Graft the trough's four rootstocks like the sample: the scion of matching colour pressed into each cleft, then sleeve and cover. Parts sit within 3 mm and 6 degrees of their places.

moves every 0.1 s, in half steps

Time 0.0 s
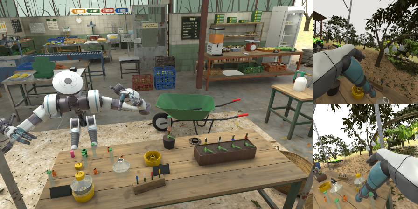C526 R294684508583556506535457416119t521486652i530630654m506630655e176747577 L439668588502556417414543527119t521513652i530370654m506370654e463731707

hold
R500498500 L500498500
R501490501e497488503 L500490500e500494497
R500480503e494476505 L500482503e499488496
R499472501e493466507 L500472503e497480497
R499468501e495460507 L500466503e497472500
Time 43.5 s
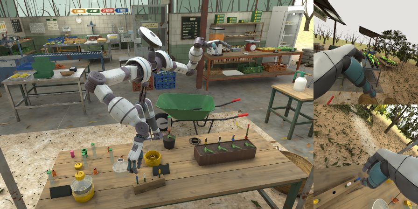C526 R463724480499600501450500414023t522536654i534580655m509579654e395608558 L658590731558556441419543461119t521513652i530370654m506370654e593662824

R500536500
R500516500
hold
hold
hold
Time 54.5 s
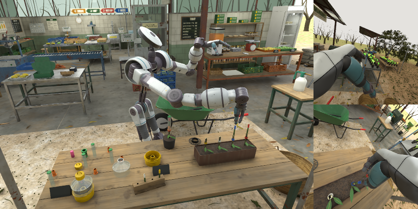C526 R645690563490599488565516575024t521536653i534580655m509580654e532649579 L658590732558556441419543461119t521513652i530370654m506370654e593662824

hold
hold
hold
hold
R501502501
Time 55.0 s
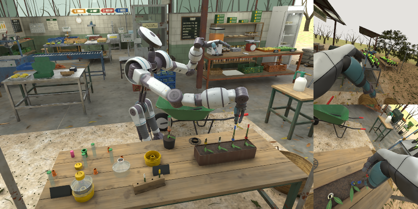C526 R645690563490599488565516575024t521536653i534580655m509580654e532649579 L658590731558556441419543461119t521513652i530370654m506370654e593662824

R503502503
hold
hold
R500500500
hold
R500502500
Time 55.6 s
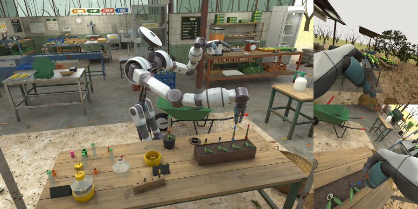C526 R645690563490599488565516575024t521536653i534580655m509580654e532649580 L658590731558556441419543461119t521513652i530370654m506370654e593662824

R500514500
R499526499501498501500
R497538497
R499538496
R497540497
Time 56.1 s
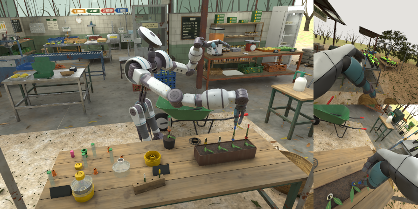C526 R645693563490599487564516575024t521536653i534580655m509580654e533650581 L658589732558556441419543461119t521513652i530370654m506370654e593662824

R499540496
Rt502501500
Rt503502500
R501536492t503502500
R499522493t503503501
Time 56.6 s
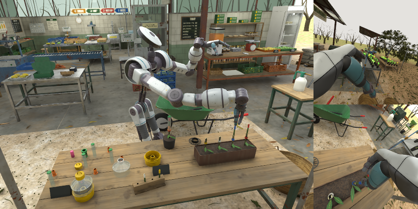C526 R645693563488598486564519575025t520535653i534580655m509580654e534649581 L658590732558556441419543461119t521513652i530370654m506370654e593662824

R496502490
R480474483t503502501
R459448475504502496500t503501500
R431438465504504496500t500499500
R409458460504502496500e416516441
